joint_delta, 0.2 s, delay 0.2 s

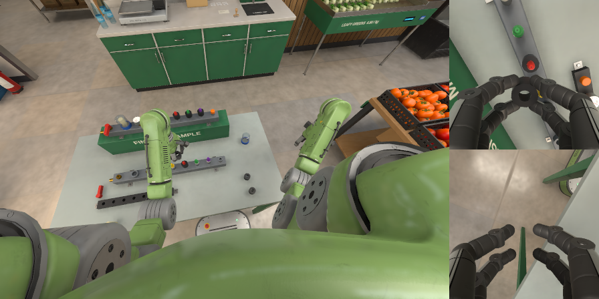R joints 41 -1 42 74 115 154 -41, 404 -478 971, 0 0 -100, -42 91 0, 22, tips 18 -19 146, 18 19 147, -18 19 146, -18 -19 146. L joints -5 -11 47 83 105 165 88, 460 160 979, 0 -1 -100, -92 38 0, 12, tips 19 14 146, 18 -14 146, -18 -12 146, -18 14 146. Torso joints 812. Base. Head -10 62. Camera 97 -13 1640, 46 -8 -88, -18 -98 0

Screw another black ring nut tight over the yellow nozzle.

R499501499500500499501499t500500500i500499500m500500500r500500500 L567453523522497501866488t499495498i500509497m500508497r500491497 B500500500 E500500
